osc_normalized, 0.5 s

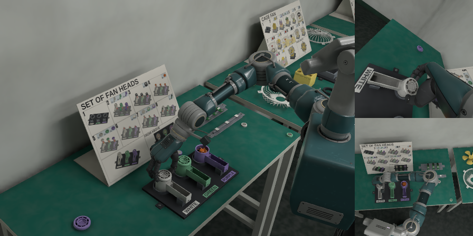R 508 -58 75, 1 -1 -100, 56 83 0, 46, tips 15 14 125, 24 75 125, 6 75 126, -11 43 56, -22 42 51. Base. Camera 150 927 1035, 26 -78 -57, -93 -36 7

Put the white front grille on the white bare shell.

[0.000, 0.000, 0.000, 0.000, 0.000, 0.000, -0.19, -0.001, -0.057, 0.003, 0.003, 0.059, 0.001, 0.000, 0.066, 0.004, 0.001, -0.007, 0.013, 0.001, -0.004, 0.007, 0.000, 0.000, 0.000]
